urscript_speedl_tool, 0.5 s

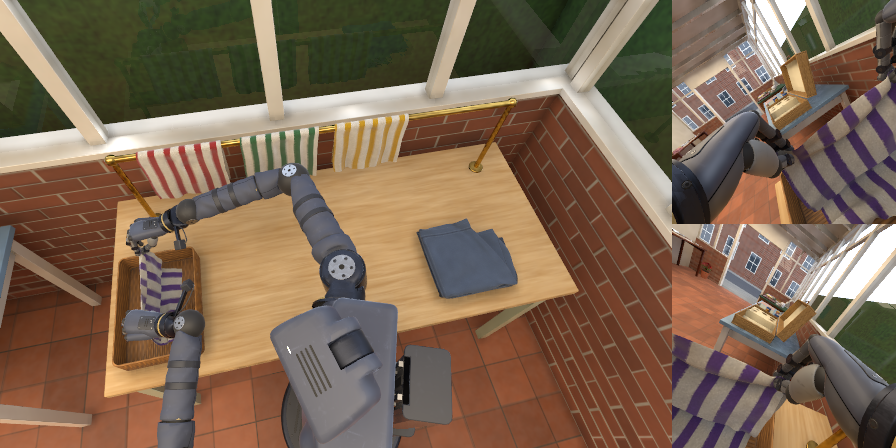R -561 1050 495, -44 87 -21, -87 -47 -13, 0, tips 15 37 124, 22 48 125, 5 48 125, -11 43 120, -28 49 110. L -514 1062 284, -47 87 13, 88 47 2, 0, tips 15 -37 125, 21 -51 126, 5 -49 125, -13 -47 122, -27 -49 109. Base. Camera 1273, 3 87 50, 100 -3 0

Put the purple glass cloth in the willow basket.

speedl(in_tool([-0.009, 0.044, 0.115, 0.07, -0.02, -0.01]), a=5) # right
rq_move(255) # right
set_thumb([0.000, 0.000, 0.000]) # right
set_index([0.000, 0.000, 0.000]) # right
set_middle([0.000, 0.000, 0.000]) # right
set_ring([0.000, 0.000, 0.000]) # right
set_little([0.000, 0.000, 0.000]) # right
speedl(in_tool([-0.034, -0.044, 0.108, -0.07, -0.06, -0.08]), a=5) # left
rq_move(255) # left
set_thumb([0.000, 0.000, 0.000]) # left
set_index([0.000, 0.000, 0.000]) # left
set_middle([0.000, 0.000, 0.000]) # left
set_ring([0.000, 0.000, 0.000]) # left
set_little([0.000, 0.000, 0.000]) # left
set_base([0.000, 0.000, 0.000])
